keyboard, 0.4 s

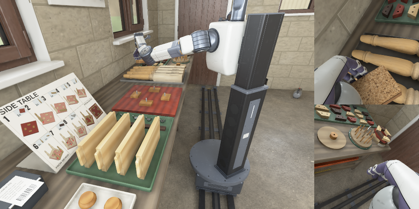R 545 222 1603, 0 100 0, -41 0 91, 96, tips 15 -12 123, 21 106 124, 4 106 125, -13 107 122, -28 104 102. L -141 354 1495, 28 96 -1, 56 -18 -81, 56, tips 16 -10 124, 21 -81 125, 5 -80 125, -12 -78 121, -27 -77 109. Base. Camera 1284, -2 47 88, 100 3 0

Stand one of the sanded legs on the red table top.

L> a51 r5 s35 k2 q16 x15 thumb 1 0 0 middle 0 1 -1 little -1 0 1
